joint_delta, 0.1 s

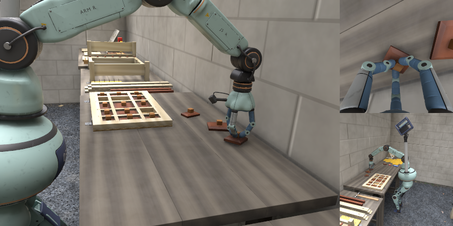R joints 0 53 67 0 52 -38, 613 -5 30, 0 0 -100, 79 61 0, 12, tips 0 -10 143, 15 6 144, -15 6 144. Torso joints 270. Base. Camera 125 -785 388, 29 90 -32, 96 -29 4

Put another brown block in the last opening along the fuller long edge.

R500489502500509500488t500514492i474489483m526488483 B500500500
